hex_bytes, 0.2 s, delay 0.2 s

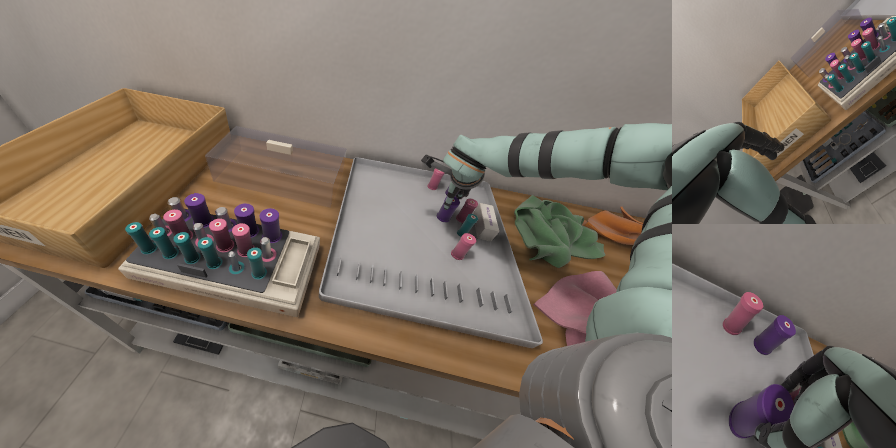R 346 434 504, 0 100 0, 77 0 64, 21, tips 13 15 104, 13 62 105, 5 37 61. L -538 203 24, 0 100 0, -6 0 -100, 81, tips 13 10 103, 18 -89 104, 3 -90 105. Base. Head -27 37. Camera 1297, 7 73 68, 100 -9 0

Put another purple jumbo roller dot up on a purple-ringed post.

8037FE6EF800800800EEF8008008008008008008008017EB800800800800800800000800800800800800800800800800800800800800800
